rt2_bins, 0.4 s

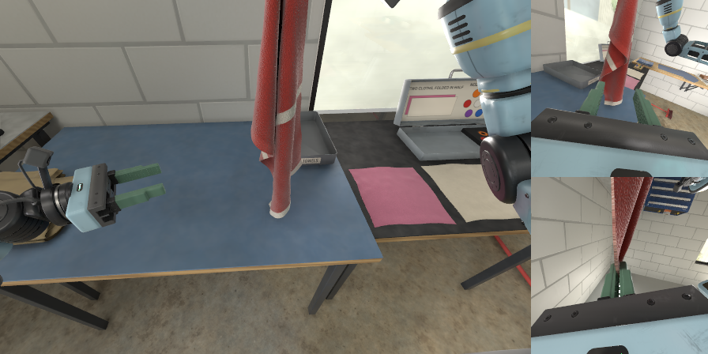R 580 -72 1378, 21 98 -7, -91 17 -37, 4. L 478 180 1051, 38 -93 -4, -93 -38 1, 50. Base. Head -4 45. Camera 185 -6 1337, 71 -5 -71, -7 -100 0

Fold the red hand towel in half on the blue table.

0 127 129 131 118 83 135 242 129 127 135 126 127 128 139 128 128 128 128 128
